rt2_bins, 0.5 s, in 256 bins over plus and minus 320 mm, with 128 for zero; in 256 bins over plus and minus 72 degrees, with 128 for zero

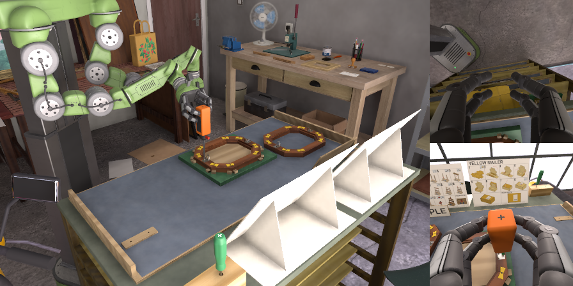R 576 16 1127, 73 -51 -45, -57 -82 0, 35, tips 19 -26 146, 18 25 145, -18 27 145, -18 -24 145. L 367 424 985, 0 0 -100, 67 75 0, 32, tips 19 24 146, 18 -24 147, -18 -24 147, -18 24 147. Base. Camera 1038 -1098 1633, -31 83 -46, 94 34 -2

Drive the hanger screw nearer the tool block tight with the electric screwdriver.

0 128 128 127 128 128 128 215 128 128 128 128 128 128 128 128 128 128 128 128 128 128 128 128 128 128 190 128 128 128 128 128 128 128 128 128 128 128 128 128 128 128
